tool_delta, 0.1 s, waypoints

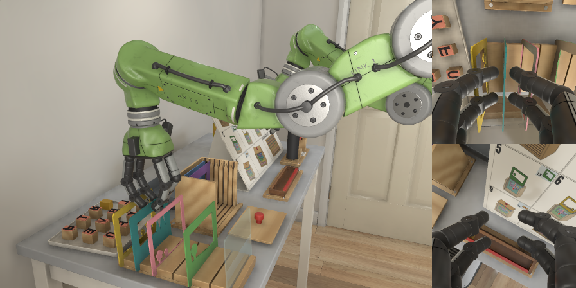R 144 247 1007, -42 91 -5, -11 0 99, 34, tips 18 -25 147, 18 25 147, -18 25 147, -18 -25 147. L -119 309 646, 7 100 -3, 92 -8 -39, 12, tips 19 14 146, 18 -14 146, -18 -15 146, -18 14 147. Base. Camera 427, 0 29 96, 100 -1 0

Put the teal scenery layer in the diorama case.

R500500500501499500501t500500500i500500500m500500500r500500500 L501499500501500500488t500494500i500506500m500506500r500492500 B500500500
